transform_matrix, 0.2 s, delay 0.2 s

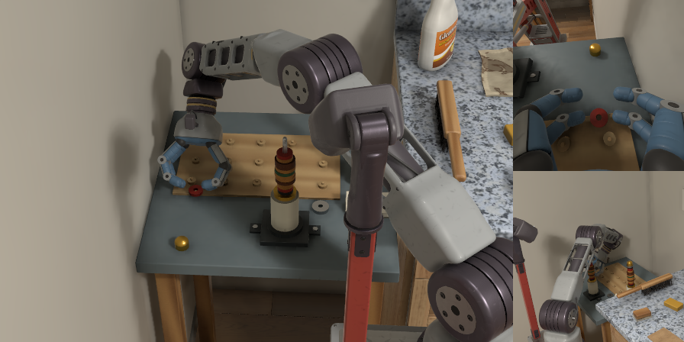R 690 494 25, -70 6 -71, 9 100 0, 39, tips 18 -28 130, 18 27 131, -18 27 131, -18 -27 131. Camera -563 249 1118, 77 7 -64, 8 -100 -2
matrix: -0.706 0.087 -0.702 0.690 0.063 0.996 0.061 0.494 0.705 -0.001 -0.709 0.025; gripper: 0.039; thumb: 0.018 -0.028 0.130; index: 0.018 0.027 0.131; middle: -0.018 0.027 0.131; ring: -0.018 -0.027 0.131

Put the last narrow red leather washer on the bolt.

matrix: -0.708 0.088 -0.701 0.690 0.063 0.996 0.062 0.494 0.703 0.000 -0.711 0.016; gripper: 0.014; thumb: 0.019 -0.015 0.130; index: 0.018 0.013 0.131; middle: -0.018 0.013 0.131; ring: -0.018 -0.013 0.131
